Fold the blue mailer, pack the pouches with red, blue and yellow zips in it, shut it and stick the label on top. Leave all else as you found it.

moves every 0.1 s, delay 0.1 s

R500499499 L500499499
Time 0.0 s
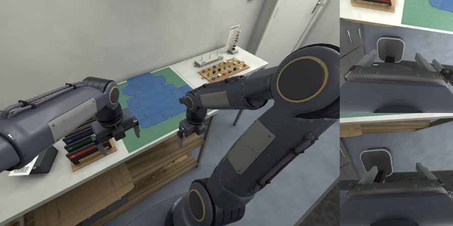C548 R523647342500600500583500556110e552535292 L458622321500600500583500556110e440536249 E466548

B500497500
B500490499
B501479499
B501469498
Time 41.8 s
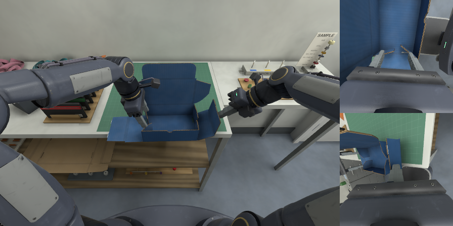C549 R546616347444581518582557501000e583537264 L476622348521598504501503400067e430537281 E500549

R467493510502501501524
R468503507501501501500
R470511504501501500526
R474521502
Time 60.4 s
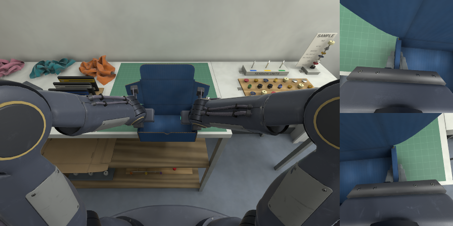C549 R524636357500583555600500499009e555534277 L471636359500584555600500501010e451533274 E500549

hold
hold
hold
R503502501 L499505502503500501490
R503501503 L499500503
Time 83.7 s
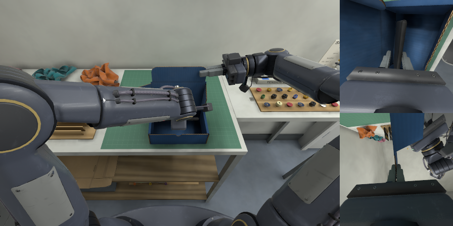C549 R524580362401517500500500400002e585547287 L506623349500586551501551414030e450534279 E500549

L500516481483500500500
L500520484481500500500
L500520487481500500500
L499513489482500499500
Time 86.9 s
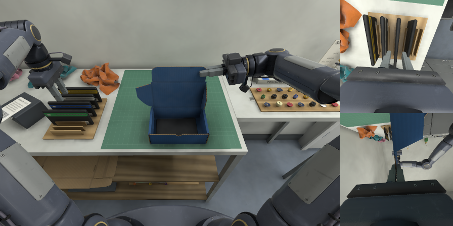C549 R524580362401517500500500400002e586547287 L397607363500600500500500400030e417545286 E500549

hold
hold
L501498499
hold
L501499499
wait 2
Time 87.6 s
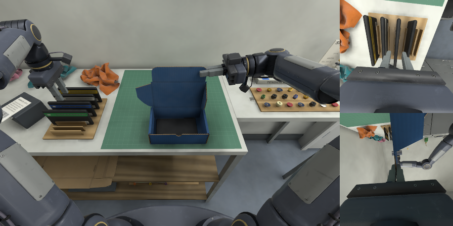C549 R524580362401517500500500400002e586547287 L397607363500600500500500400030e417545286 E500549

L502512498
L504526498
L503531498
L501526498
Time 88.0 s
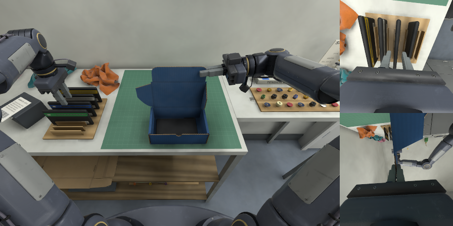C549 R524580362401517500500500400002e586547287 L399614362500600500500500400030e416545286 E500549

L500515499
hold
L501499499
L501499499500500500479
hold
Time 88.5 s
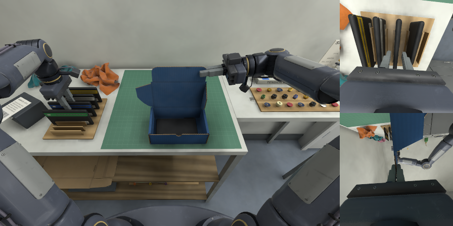C549 R524580362401517500500500400002e586547287 L399620362500600500500500400030e416546287 E500549

hold
hold
hold
hold
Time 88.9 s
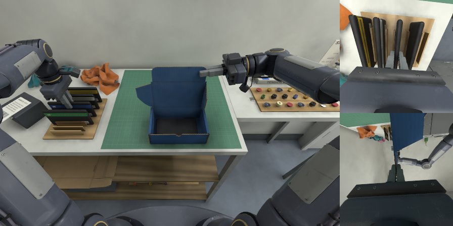C549 R524580362401517500500500400002e586547287 L399620362500600500500500400011e416546287 E500549

L501496499
L504480499
L510463499
L519459499
L527463499
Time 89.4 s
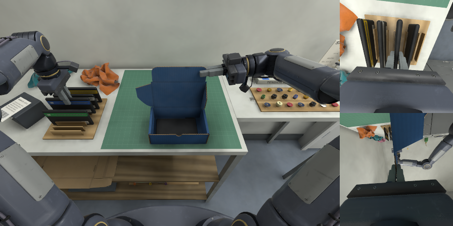C549 R525580362401517500500500400002e586547287 L401612362500600500500500400011e417544286 E500549

L535469499
L539475499
L543477499
L540481499
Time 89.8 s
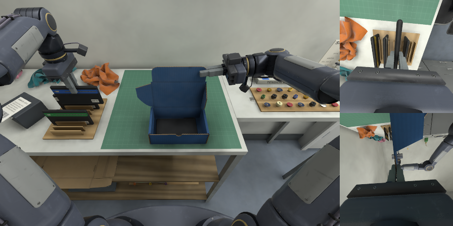C549 R524580362401517500500500400002e586547287 L413599362500600500500500400011e422542284 E500549

L527488499
L510496499
hold
hold
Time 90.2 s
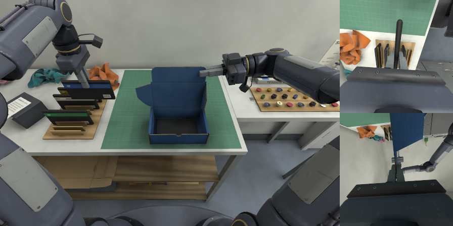C549 R524580362401517500500500400002e585547287 L426593362500600500500500400011e424540284 E500549

hold
L500499499
L510500490502500500500
L527501473506500500500
L540502461509500500500
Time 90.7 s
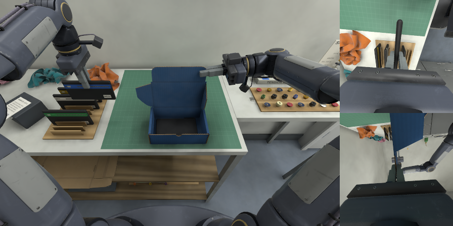C549 R524580362401517500500500400002e586547287 L428593361500600501500501400011e424540282 E500549

L544503458510500500500
L545503461510500500500
L546503466509499500500
L548504477509499500500
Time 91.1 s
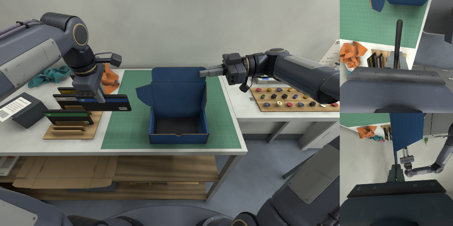C549 R524580362401517500500500400002e585547287 L444595346500599514500514401011e423534260 E500549

L553504490509500500500
L556504499509500499500
L558505503509500499500
L558505505509500500500
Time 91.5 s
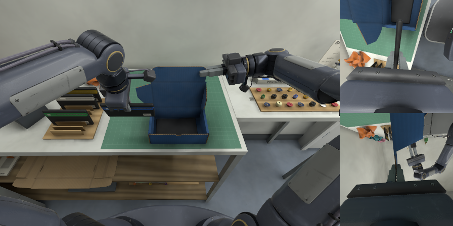C549 R524580362401517500500500400002e585547287 L469597339499596529501529404011e423534258 E500549

L559504506509500500500
L555505506510500499500
L550507505510499499500
L539511505509500500500
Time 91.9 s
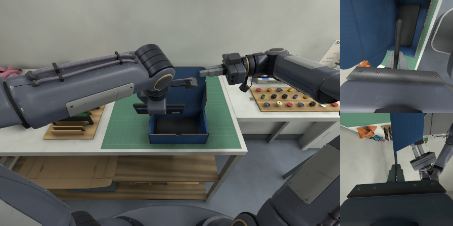C549 R524580362401517500500500400002e585547287 L494599341499590543501543410011e433533269 E500549

L527518507508500500500
L514526510506500499500e518502510
L505532512
L500533512
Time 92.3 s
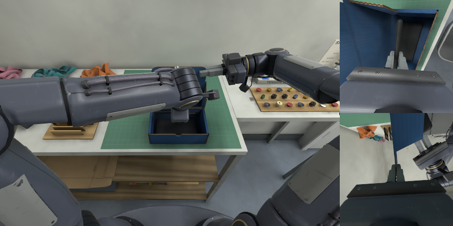C549 R524579362401517500500500400002e585547287 L507607345499585553501553415011e442534276 E500549

L498527510500500500500
L498518506500500500519
L499507502
L499501500
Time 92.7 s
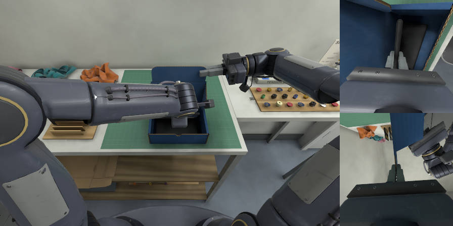C549 R524579362401517500500500400002e585547287 L507619349500585553501553415011e447535281 E500549

hold
hold
hold
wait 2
L500502494496500500500
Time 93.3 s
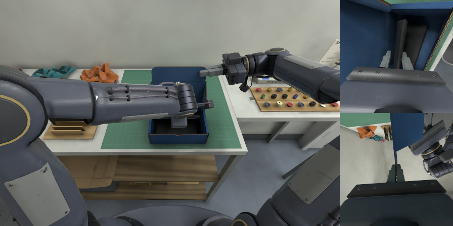C549 R524579362401517500500500400002e585547287 L507619350500585553501553415030e447535281 E500549

L500507485490500500500
L500513480484500500500
L500518482482500500500
L500520486481500499500
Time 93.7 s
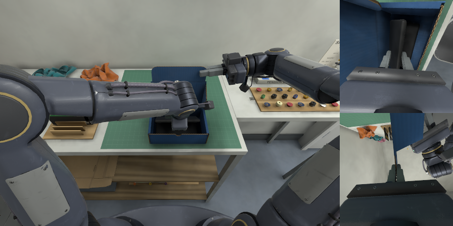C549 R524579362401517500500500400002e585547287 L507622345499591541501541409030e446536283 E500549

L500519489481500499500
L498503492484500500500
L495476496490500500500
L488458498495500500500
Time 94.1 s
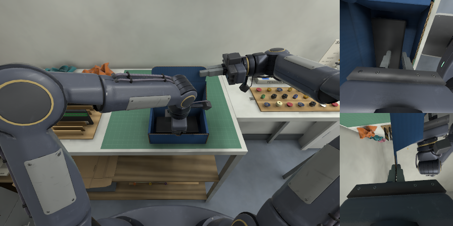C549 R524579362401517500500499400002e585546287 L507629340500599515502515401030e447540291 E500549

L478460499
L468468499498500501500
L458476498
L451480497498500502500
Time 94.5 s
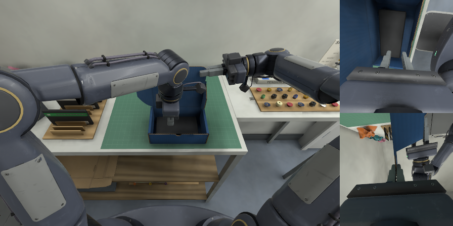C549 R524579362401517500500500400002e585546287 L498613340499599510501510401030e439537285 E500549

L448483496
L448485498499501502500
L448486500499500502500
L449488505498500502500
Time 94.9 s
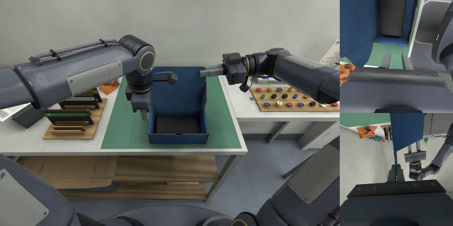C549 R524579362401517500500500400002e585547287 L476605339498600508501508400030e429535274 E500549

L450491512
L454495519499500502500
L455498526498500502500
L456500531498500502500
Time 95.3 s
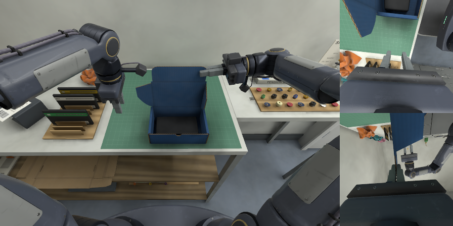C549 R525579362401517500500500400002e585547287 L455601344495600506500506400030e424536270 E500549

L456501533499500502500
L456501533499500502500
L458502533
L457502534499500502500
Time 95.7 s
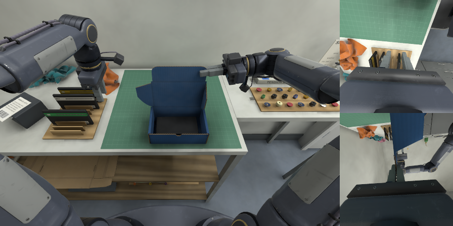C549 R524579362401517500500500400002e585547287 L438601356493600503500503400030e423539280 E500549

L456502535
L457502533500500502500
L455503531499500502500
L455505529
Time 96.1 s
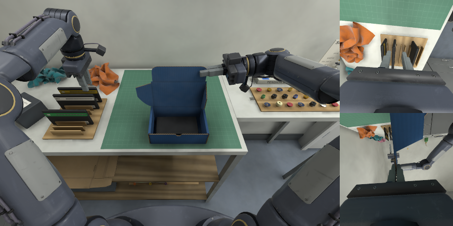C549 R525579362401517500500500400002e585546287 L417602373491600501500501400030e422547294 E500549

L454508527
L464508520
L483506509
L497502501
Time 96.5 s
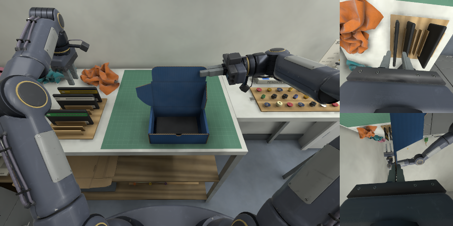C549 R525579362401517500500500400002e586546287 L399606384491600500500500400030e420561308 E500549

hold
L501499499500500501500
hold
hold
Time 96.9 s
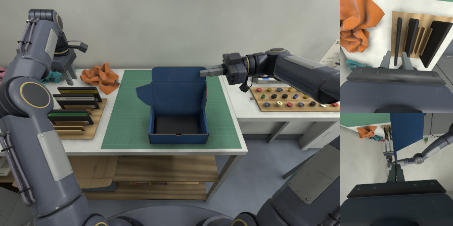C549 R525579362401517500500500400002e586546287 L398607385490599500500500400030e419561309 E500549

L501513497
L502526495
L502530495
L501526498
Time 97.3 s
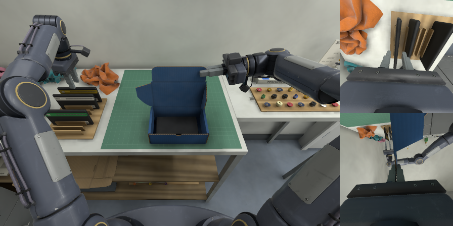C549 R524579362401517500500500400002e586546287 L398612384489599500500500400030e418560307 E500549

L501515499
hold
L500499499
L500499499500500500479
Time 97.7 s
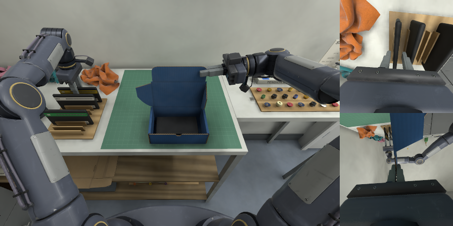C549 R524579362401517500500500400002e586546287 L399620384489599500500500400030e417560306 E500549

hold
hold
hold
hold
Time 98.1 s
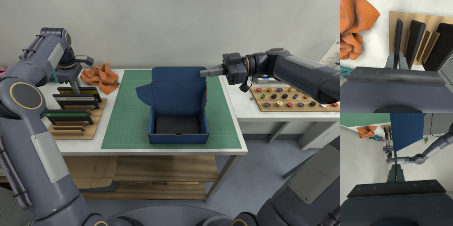C549 R524579362401517500500500400002e586546287 L399620384490599500500500400012e417560306 E500549

hold
hold
hold
L501496499
L505480499
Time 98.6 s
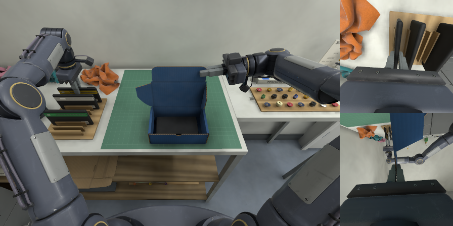C549 R524579362401517500500500400002e586546287 L399620384490599500500500400011e417560306 E500549

L510463499
L519459499
L527463499
L535469499
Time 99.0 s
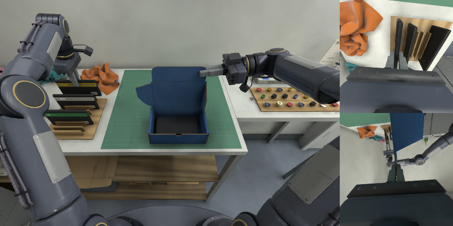C549 R525579362401517500500500400002e586546287 L403607384490599500500500400011e420558307 E500549

L539475499
L542478499
L541480499
L527488498
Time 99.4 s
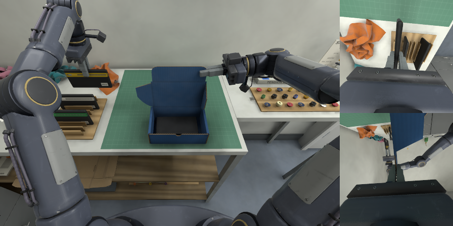C549 R524579362401517500500500400002e585546287 L419596384489599500500500400011e428556308 E500549

hold
hold
hold
hold
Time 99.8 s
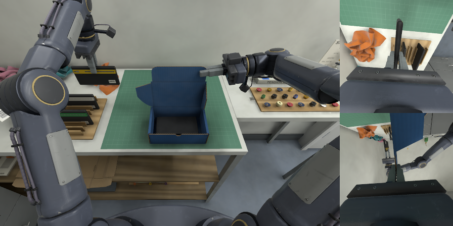C549 R524579362401517500500500400002e585546287 L426593384489599500500500400011e432555308 E500549

L500499499
L504499492501500500500
L512500479503500500500
L518500469505500500500
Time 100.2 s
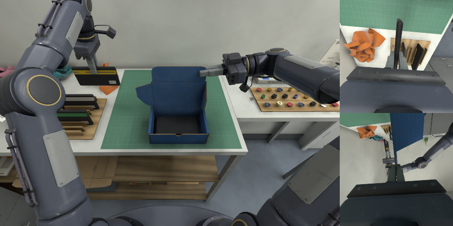C549 R524579362401517500500500400002e585546287 L427593381489599501500501400011e431554306 E500549

L521501463506500500500
L525502457507500500500
L529502449507500499500
L530502446507500499500
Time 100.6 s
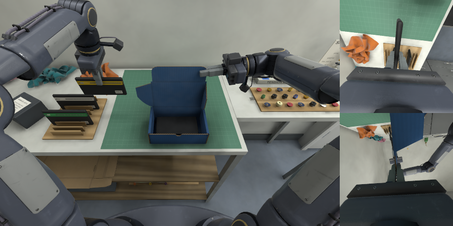C549 R524579362401517500500500400002e585546287 L437594365489599511500511401011e427540285 E500549

L531502447508500500500
L532503450508500500500
L535503458507500500500
L543504473507500500500
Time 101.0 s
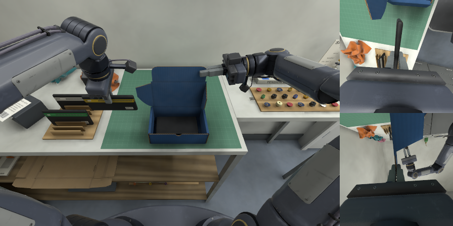C549 R524579362401517500500500400002e585547287 L451595343490597523500523403011e423534262 E500549

L550504489507500500500
L555505499507500500500
L558504504507500499500
L559504506507500499500
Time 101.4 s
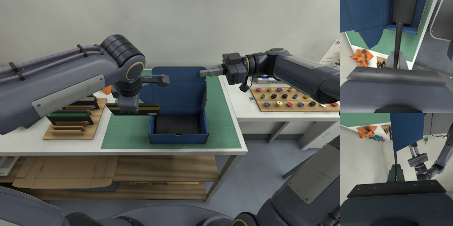C549 R524579362401517500500500400002e585547287 L473597339489593534500534406011e425534261 E500549

L557505505508500500500
L555506505509500500500
L547508505509500499500
L536513505508500499500
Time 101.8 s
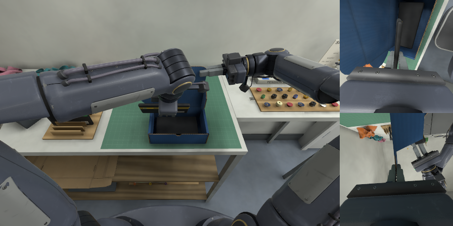C549 R524579362401517500500500400002e585547287 L498600342489589545500545411011e437534274 E500549

L523519508507500500500
L511526512505500500500
L503529513
L499526512
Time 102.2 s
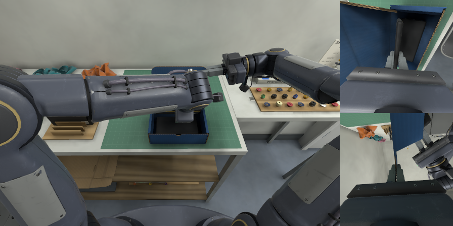C549 R524579362401517500500500400002e585547287 L507609347489584553500553415011e446535281 E500549

L498519509500500500519
L499509503
L499502500
hold
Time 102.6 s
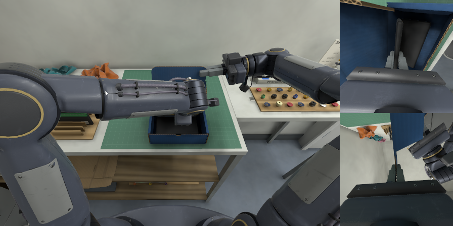C549 R524579362401517500500500400002e585547287 L507616350489584553500553415018e449537285 E500549

L499499499
hold
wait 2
L499501496498500500500
L499507487491500500500
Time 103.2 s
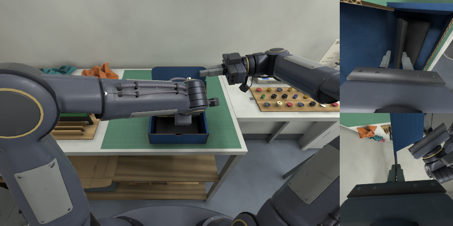C549 R524579362401517500500500400002e585547287 L507616350489584552500553415030e449537285 E500549

L500512480485500499500
L500517481482500499500
L500520485481500500500
L500520489481500500500
